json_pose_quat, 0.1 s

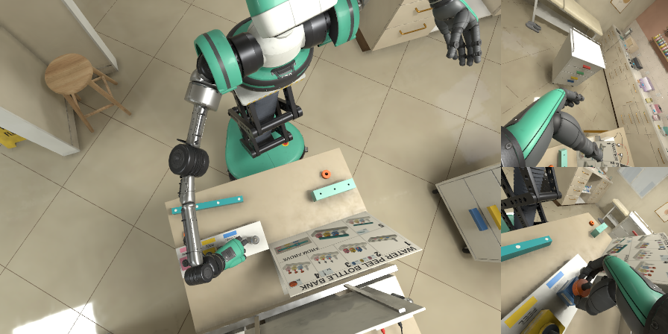R 529 -413 119, 1 0 -100, -11 99 0, 31, tips 15 23 125, 24 68 126, 6 69 125, -10 40 66, -22 39 59. L 384 315 545, 86 -39 -34, -22 -87 44, 96, tips 15 12 123, 21 -106 124, 4 -106 125, -13 -107 122, -28 -104 102. Base. Camera 543 -349 1110, -24 12 -96, 45 89 0
{"right": {"position": [0.529, -0.413, 0.119], "rotation": [0.003, -0.057, 0.998, -0.002], "gripper": 0.031, "thumb": [0.015, 0.023, 0.125], "index": [0.024, 0.068, 0.126], "middle": [0.006, 0.069, 0.125], "ring": [-0.010, 0.040, 0.066], "little": [-0.022, 0.039, 0.059]}, "left": {"position": [0.384, 0.315, 0.545], "rotation": [0.252, 0.818, 0.025, 0.516], "gripper": 0.096, "thumb": [0.015, 0.012, 0.123], "index": [0.021, -0.106, 0.124], "middle": [0.004, -0.106, 0.125], "ring": [-0.013, -0.107, 0.122], "little": [-0.028, -0.104, 0.102]}, "base": [0.000, 0.000, 0.000]}

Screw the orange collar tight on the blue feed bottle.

{"right": {"rotation": [0.002, -0.056, 0.998, -0.003], "gripper": 0.013, "thumb": [0.018, 0.052, 0.115], "index": [0.022, 0.056, 0.122], "middle": [0.006, 0.057, 0.120], "ring": [-0.010, 0.040, 0.063], "little": [-0.021, 0.039, 0.058]}}
